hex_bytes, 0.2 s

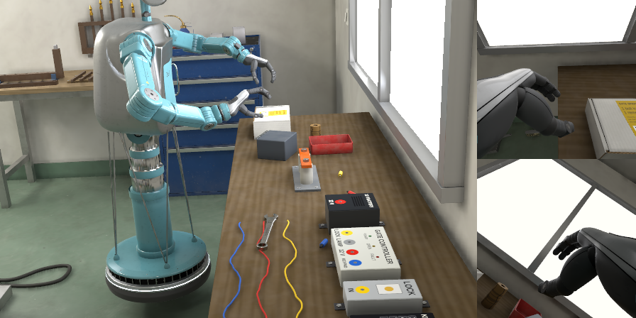R 57 544 2186, 89 40 21, 39 -92 8, 60, tips 15 9 124, 21 84 125, 4 85 125. L 81 543 2645, 18 79 -59, -96 0 -29, 56, tips 15 -12 125, 21 -82 126, 4 -83 126. Base. Camera 713, -2 32 95, 100 6 0

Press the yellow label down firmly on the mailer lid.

8008008008008008005F58008008008008008008008008007F47F57F98008008006BF800800800800800800800800800800800800
